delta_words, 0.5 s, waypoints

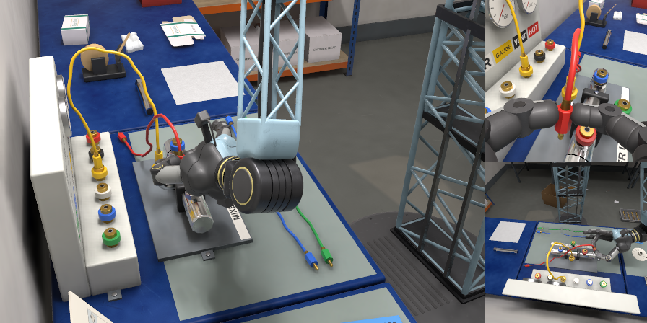R -117 605 890, -54 35 77, 81 -1 58, 9, tips 0 -18 157, 30 95 176, 0 14 158, -30 95 176. Base. Camera 1574, 0 57 82, 100 0 0

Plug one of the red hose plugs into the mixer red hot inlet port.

R right 11 down 19 away 42 tipaway 14 ccw 2 tipleft 7 close 9t500520487i500500500m500468478r500500500 B500500500
